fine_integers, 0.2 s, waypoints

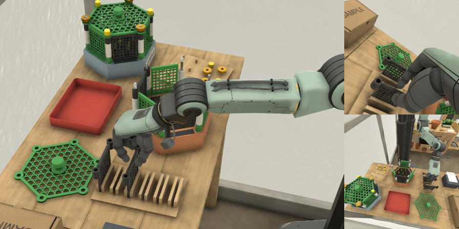R 579 -322 116, 3 -4 -100, 56 -82 5, 4, tips 20 39 148, 22 71 149, 8 52 89, -14 48 79. Camera 1018 432 1038, -44 -60 -67, -82 57 3
57924,-32247,11573,29570,9134,206,358,2001,3926,14841,2168,7144,14945,808,5244,8900,-1362,4824,7921

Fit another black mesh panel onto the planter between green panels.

57932,-32257,10661,29552,9133,225,29,2001,4326,14742,2168,6944,14845,808,5244,8801,-1362,4824,7821
